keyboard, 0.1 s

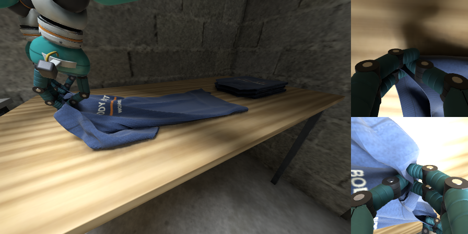R -283 108 281, -45 89 9, -82 -37 -43, 0, tips 0 -9 146, 12 5 146, -12 5 147. L -410 110 429, -6 99 11, 89 1 46, 0, tips 0 4 144, 12 4 143, -12 -4 148. Base. Head 8 28. Camera 199, 0 47 88, 100 0 0

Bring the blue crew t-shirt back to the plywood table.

R> a6 f7 w1 L> a6 f7
